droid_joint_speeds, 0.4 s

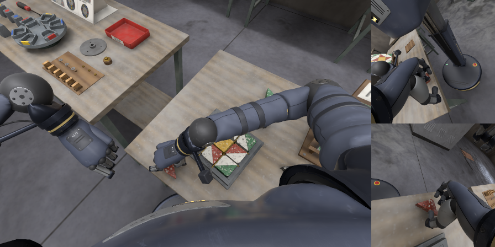R joints 54 38 -97 129 46 -51 8, 270 1 32, 0 -1 -100, 3 100 -1, 24, tips 16 20 107, 16 74 108, 6 43 74, -10 40 66, -21 39 60. L joints 73 59 -83 129 115 -80 -76, 284 163 167, 0 0 -100, 79 61 0, 22, tips 16 -21 106, 17 -73 107, 6 -44 74, -10 -40 66, -21 -39 59. Torso joints 778. Base. Camera 114 -16 611, 47 -12 -88, -24 -97 0

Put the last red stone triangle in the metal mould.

[-0.04, -0.02, -0.01, -0.05, -0.03, 0.03, -0.01, 0.75, 0.000, 0.000, 0.000, 0.000, 0.000, 0.000, 0.000, 0.000, 0.000, 0.000, 0.000, 0.000, 0.000, 0.000, 0.000, 0.00, 0.00, 0.00, 0.00, 0.00, 0.00, 0.00, 0.77, 0.000, 0.000, 0.000, 0.000, 0.000, 0.000, 0.000, 0.000, 0.000, 0.000, 0.000, 0.000, 0.000, 0.000, 0.000, 0.000, 0.000, 0.000, 0.000]
